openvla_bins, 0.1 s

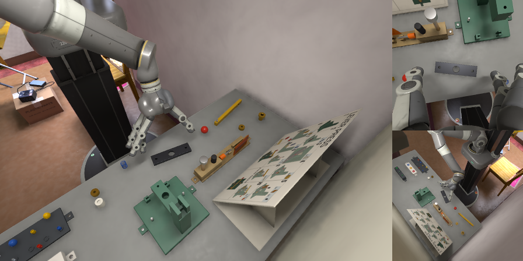R -102 24 718, 19 86 48, -87 37 -31, 152, tips 0 -93 176, 30 125 157, 0 90 178, -30 125 157. Camera 667, 0 -64 -76

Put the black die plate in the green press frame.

127 133 138 127 131 129 255 128 128 128 128 128 128 128 128 128 128 128 128
